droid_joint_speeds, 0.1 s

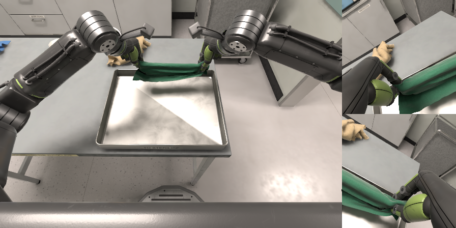R joints 78 41 -77 108 52 -74 71, 533 -110 930, 0 17 -99, 100 0 0, 0, tips 15 37 125, 25 48 125, 6 50 125, -10 43 56, -22 42 51. L joints 61 35 -54 108 43 -86 61, 532 107 928, 0 -18 -98, -100 0 0, 0, tips 7 -55 118, 25 -48 125, 6 -67 123, -10 -43 56, -22 -42 51. Torso joints 373. Base. Head 0 58. Camera 92 0 1327, 53 0 -85, 0 -100 0

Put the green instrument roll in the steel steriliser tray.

[0.00, 0.00, 0.00, 0.01, 0.00, -0.01, 0.01, 1.00, 0.000, 0.000, 0.000, 0.000, 0.000, 0.000, 0.000, 0.000, 0.000, 0.000, 0.000, 0.000, 0.000, 0.000, 0.000, 0.00, 0.01, 0.00, 0.01, 0.00, 0.00, 0.00, 1.00, 0.000, 0.000, 0.000, 0.000, 0.000, 0.000, 0.000, 0.000, 0.000, 0.000, 0.000, 0.000, 0.000, 0.000, 0.000, 0.000, -0.003, -0.027, 0.00, 0.00, 0.00]
